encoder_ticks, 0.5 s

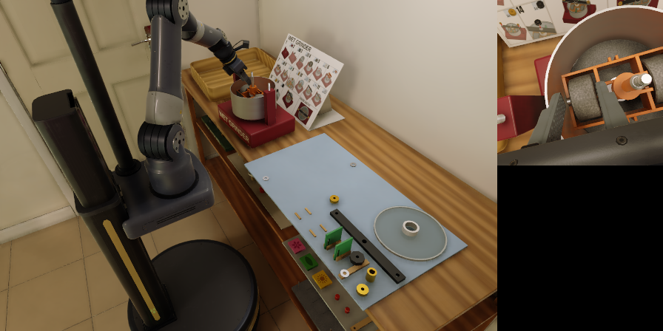R joints -44 35 84 -30 41 -119, 503 332 199, 50 3 -87, 6 -100 0, 39. Torso joints 515. Base. Camera -44 -858 841, 31 70 -65, 89 -46 -7
1543,2448,3008,1705,2512,692,39,515,0,0,2048

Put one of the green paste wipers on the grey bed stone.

1565,2343,2948,1765,2705,669,39,515,0,0,2048
